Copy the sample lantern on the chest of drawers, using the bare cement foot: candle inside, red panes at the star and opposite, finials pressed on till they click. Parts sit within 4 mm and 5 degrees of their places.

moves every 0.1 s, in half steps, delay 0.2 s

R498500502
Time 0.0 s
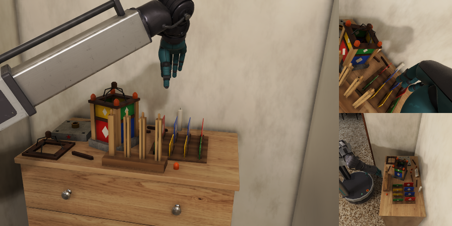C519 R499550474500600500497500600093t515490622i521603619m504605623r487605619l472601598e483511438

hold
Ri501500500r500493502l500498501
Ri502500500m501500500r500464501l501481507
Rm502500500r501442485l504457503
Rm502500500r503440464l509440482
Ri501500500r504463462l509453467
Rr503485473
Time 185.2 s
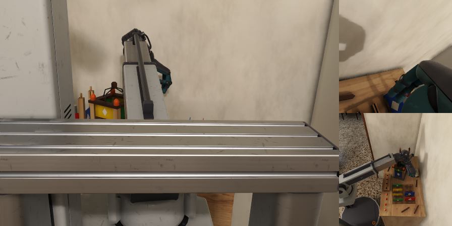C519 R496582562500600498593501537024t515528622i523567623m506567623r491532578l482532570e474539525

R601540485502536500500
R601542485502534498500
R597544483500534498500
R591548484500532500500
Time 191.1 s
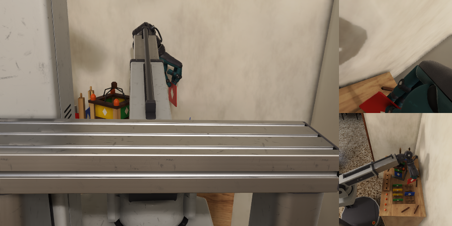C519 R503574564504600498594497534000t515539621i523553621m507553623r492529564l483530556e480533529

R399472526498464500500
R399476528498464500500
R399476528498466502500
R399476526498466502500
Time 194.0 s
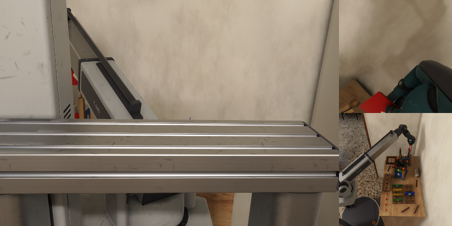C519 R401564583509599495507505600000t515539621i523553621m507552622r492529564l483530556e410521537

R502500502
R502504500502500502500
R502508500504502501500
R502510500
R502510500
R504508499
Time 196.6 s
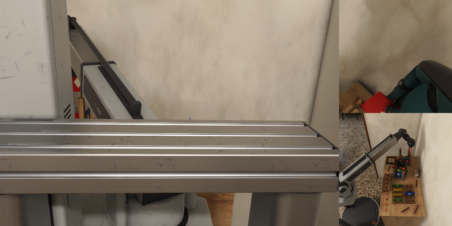C519 R402571583500600498508502600000t515539621i523553621m507552622r492529564l483530556e415528535

R502500500
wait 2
R502514502
R502532502
R502546502500500502500
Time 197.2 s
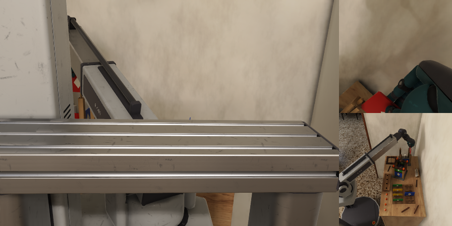C519 R402572583500600498508502600000t515539621i523553621m507552622r492529564l483530556e415528534

R502550502
R504558501
R504562499
R502564500
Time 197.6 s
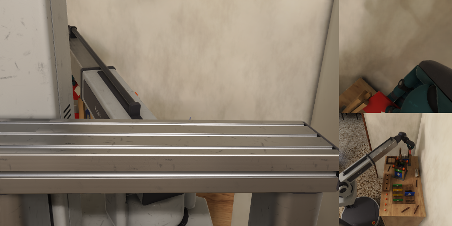C519 R402582583500600498508502600000t515539621i523553621m507552622r492529564l483530556e415536534

R502562502
R502564502
R502562502
R502554500
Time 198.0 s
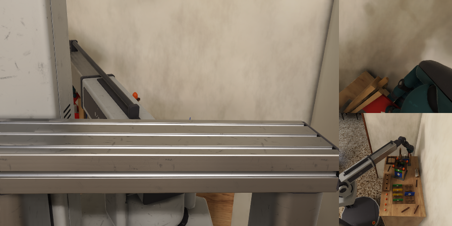C519 R403596583500600498508502600000t515539621i523553621m507552622r492529564l483530556e416548534

R502542500
R502522500
R502506502
hold
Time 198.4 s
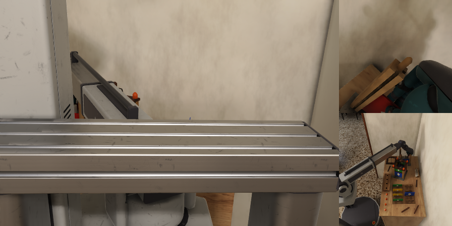C519 R402606583500600498508502600000t515539621i523553621m507552622r492529564l483530556e416558534

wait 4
R502498502
hold
hold
hold
R500502502t500505499i500498500m500497499r500500499
Rt501500500i500501500m500499500r500500501l500500499
R502502500t500499500m500501500r499500500l500500499
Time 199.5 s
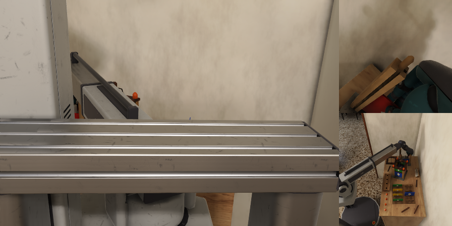C519 R402606583500600498508502600000t515539621i523553621m507552622r492529564l483530556e416559534

Rr500500499l500500501
Rt500500499i500501500m500501499r500500499l500500501
Rt500499500m500502500
Rt500495500i500505501m500505500r500500501
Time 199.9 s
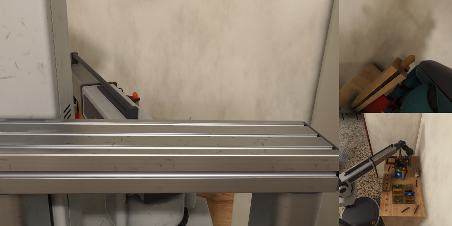C519 R402607583500600498508502600002t515537622i523554621m507553623r491529565l483530556e416559534

Rt500493500i500508502m500508501r500500503l500500506
Rt500495500r500502509l501499507
Rt500499500m500504500l500501507
R502496502r500501506l500501505
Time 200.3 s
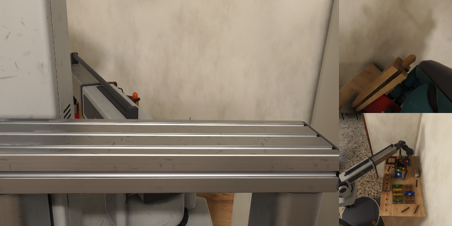C519 R402607583500600498508502600011t515533622i524559622m507559623r492529566l482530557e416559534

R502480502t500498500i500504500m500504500r499501505l500502507
R502464502t500497500i500504500m500505500l500502506
R502452502t500497500i500504500
R502446500
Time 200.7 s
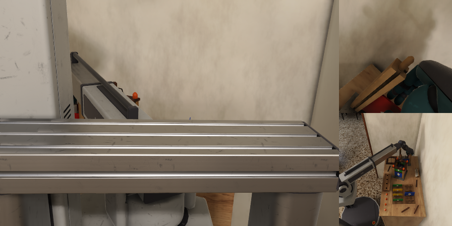C519 R402605583500600498508502600017t515531622i524563623m507563623r492530575l482531566e416558534

R502444500l500500502
R502444502
R502446502
R502444502
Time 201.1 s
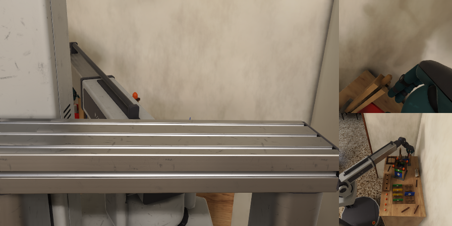C519 R402595583500600498508502600024t515529622i524567623m507567623r491531578l482532570e416548534

R502444502
R506446501
R531454503500510500500
R560462504500520500500
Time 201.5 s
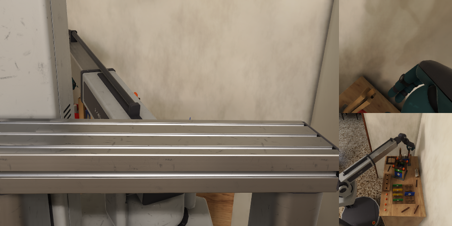C519 R402583583500600498508502600024t515529622i524567623m507567623r491531579l482532570e415538534

R587480507498530500500
R601498507498536500500
R605508508500538498500
R607514508500538498500
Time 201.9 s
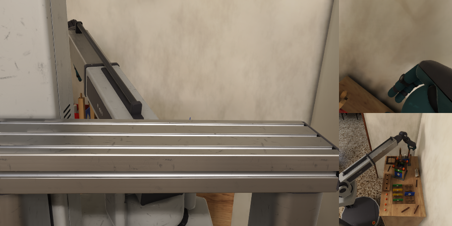C519 R413575584499600498521502598024t515529622i524567623m507567623r491531579l482532570e422531535

R607518508500538498500
R606520504500538498500
R606522500500538498500
R607522498500538498500
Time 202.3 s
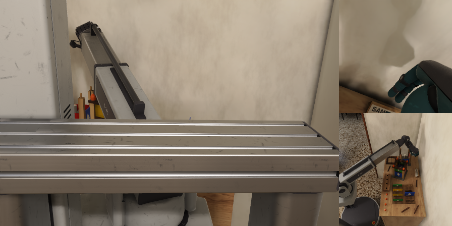C519 R435578585499600498547502588024t515529622i524567623m507567623r491531579l482532570e435534537

R604522492500538498500
R602520489500538498500
R602520482500538498500
R602520478500538498500
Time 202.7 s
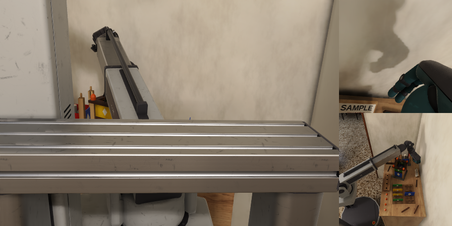C519 R457582584499600498570502572024t515529622i524567623m507567623r491531579l482532570e448538539

R599522473500538498500
R598522469498538498500
R597522463498538498500
R596520459500538498500
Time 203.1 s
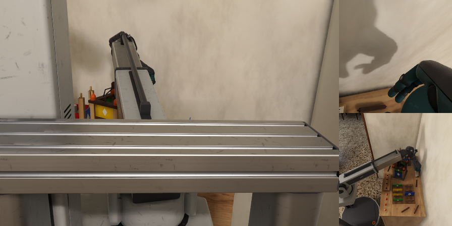C519 R478586580499600499587501549024t515529622i524567623m507567623r491531579l482532570e461542539

R598522457500538498500
R596524455500538498500
R595528453498538498500
R593532451498538498500
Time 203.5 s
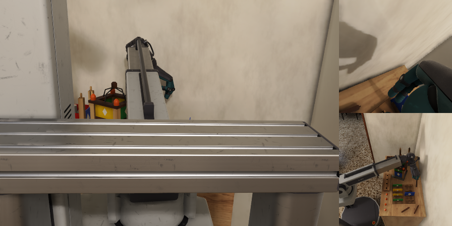C519 R499591571499600499597501523024t515529622i524567623m507567623r491531579l482532570e475546537

R589538454500536498500
R578544460500532498500
R552546475498522498500
R527540489498512500500
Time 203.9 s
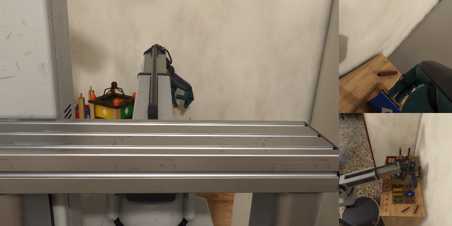C519 R518597561499600499600501496024t515529622i524567623m507567623r491531579l482532570e490551534

R510524496
hold
R500500502
hold
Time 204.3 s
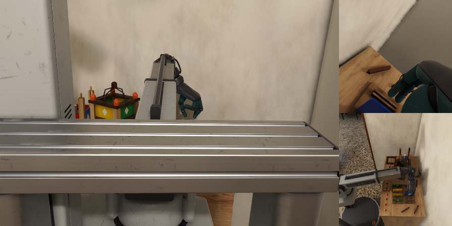C519 R526605557499600499599501485024t515529622i524567623m507567623r491531579l482532570e496558533

hold
hold
R500514500t500503500i500496500m500497500
R500528500t500504500i500495500m500495500
R502532500t500504500i500494499
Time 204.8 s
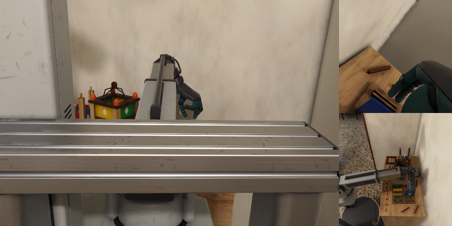C519 R526606557499600499599501485024t515529622i524567623m507567623r491531579l482532570e496558534

R502528500t500504500i500494499m500495500
R502516500t500504500m500495500
R500506502i500498500m500495500
Rt500503500i500498499m500495500
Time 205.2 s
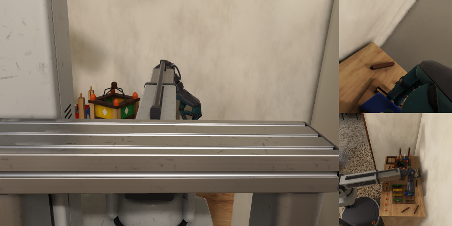C519 R526612557499600499599500485012t515534622i524560622m507561623r491531579l482532570e496563533

Rt500503500i500496499m500495500
Rt500504500i500499500m500495500
Rt500504500i500502501m500496500
Rt500499500i500501500m499500500
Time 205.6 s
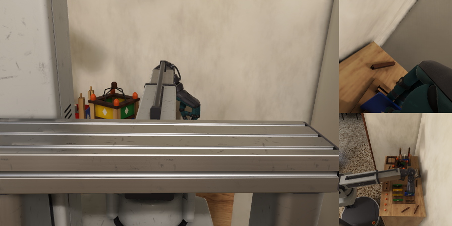C519 R525612557499600499599500485003t515537622i524556621m507555623r491531579l482532570e496564533

Ri500497499
Ri500497499
Ri500502501
Ri500504501
Ri500503501
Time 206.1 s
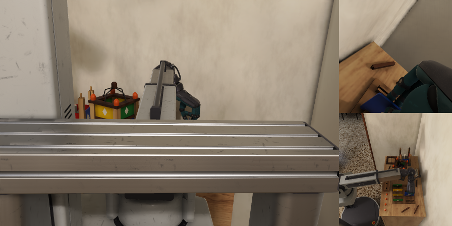C519 R525612557499600499599500485003t515537622i524555621m506554623r491531579l482532570e496564533

Ri500498500
Ri500496499
Ri500495499
Ri500496499
Rt500502500i500501500m500499500
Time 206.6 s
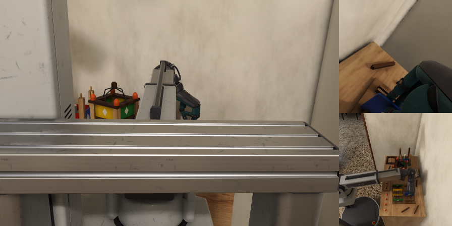C519 R525612557499600499599500485004t515537622i524557622m506554623r491531579l482532570e496564533

Rt501507498i499499500m500496499r500500498l500500499
Rt501511496i499497499m500494497r501499496l501500497
Rt501512496i499495499m500493497l502499496
Rr500499496l502500496
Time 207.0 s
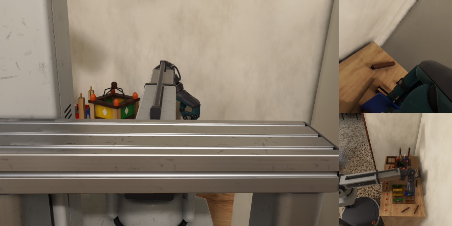C519 R526612557499600499599500485001t515538622i524555621m506554623r491531578l482532570e496564533

Rm499493497r500499496l501499496
R500498500r500499496l501499496
R500484500r500499496l501499496
R500468502r500499496l501500496
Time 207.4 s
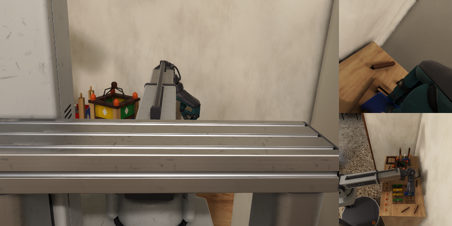C519 R526612557499600499599500485000t515539622i523554621m506553623r492530574l483531564e496564533

R491454506500492498500r500499496
R477448508500484498500r500499496l500500498
R462452513502474500500r500499496l500500498
R452460516502466500500
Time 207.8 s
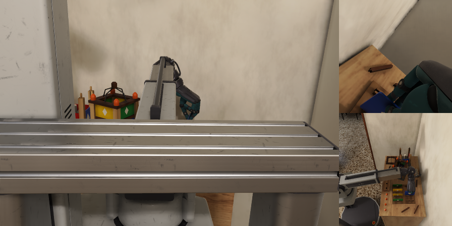C519 R525606558500600499599500488000t515539622i523553621m506553623r492529569l484530559e495559533

R448468517502464500500r500500497l500501499
R448472517500464500500
R448474517500464500500
R448474517502462500500r500501498
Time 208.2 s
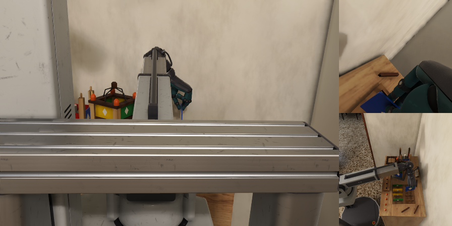C519 R515597561501600500599499510000t515539622i523553621m506553623r492528566l483531557e488552529

R450476517502462500500
R448480517502464500500
R448480519502464500500
R448480517502464500500
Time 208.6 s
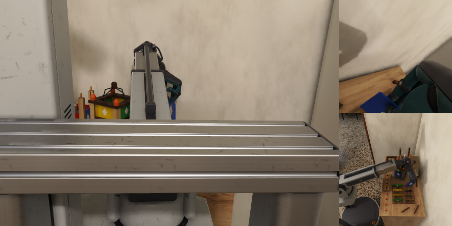C519 R504592564501600500593499537000t515539622i523553621m506553623r492529565l483531556e480547526

R448480517500464500500
R448480517500464502500
R448480517502462500500
R449480513502462500500
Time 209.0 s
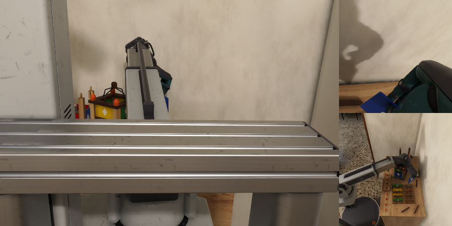C519 R492587567502600501580498560000t515539622i523553621m506553623r492529565l483531556e474544523

R449480513502464500500
R449482513500464500500
R449482511500464500500
R451480510502464500500
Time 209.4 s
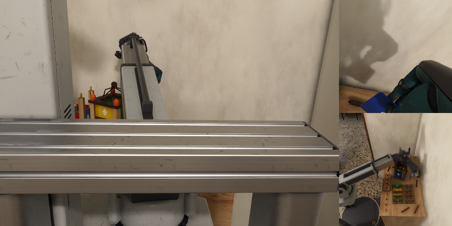C519 R481583570502600503561497580000t515539622i523553621m506553623r492529565l483531556e470540521

R449480509502462500500
R449480509500462500500
R448480507500464500500
R448482507500464500500
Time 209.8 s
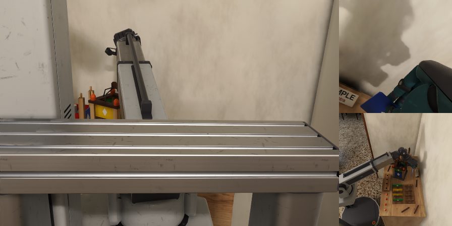C519 R470579573503600504537496593000t515539622i523553621m506553623r492529565l483531556e466537520

R448482505502464498500
R450480503502464498500
R449480501500462500500
R450480503500462500500
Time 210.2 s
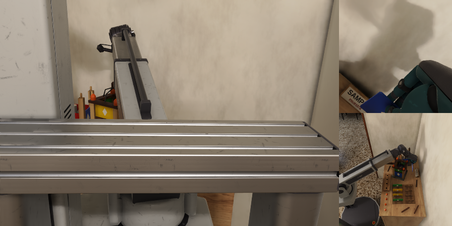C519 R458575574503600504511495599000t515539622i523553621m506553623r492529565l483531556e463534520

R450480503500464500500
R449480501500464500500
R449482497500464498500
R449480497500464498500
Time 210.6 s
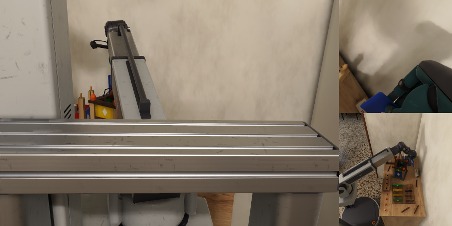C519 R448571574503600506486495599000t515539622i523553621m506553623r492529565l483531556e459530521

R449480497500464498500
R448480495500464500500
R448480493500464500500
R448480493500464498500
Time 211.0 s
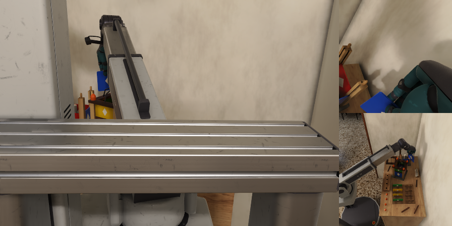C519 R435566573504600507457496590000t515539622i523553621m506553623r492529565l483531556e455526523

R448482493500462498500
R450482490500462498500
R450480490500464498500t500511496r500500498
R447480489500464498500
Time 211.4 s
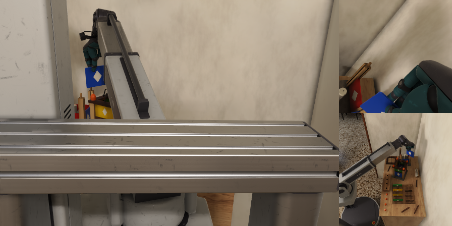C519 R423562571504600508434497575000t515539622i523553621m506553623r492529565l483531556e450522526

R448482491500464498500
R450486490500464498500
R450488490498464498500
R450490490497464496500
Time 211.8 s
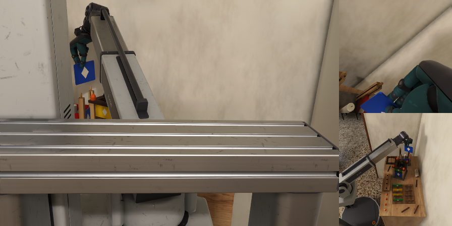C519 R412558569504600509416498555000t515539622i523553621m506553623r492529564l483531556e443518530

R448492491499464496500
R448498491500464498500
R450508490500464498500
R456522491500466498500
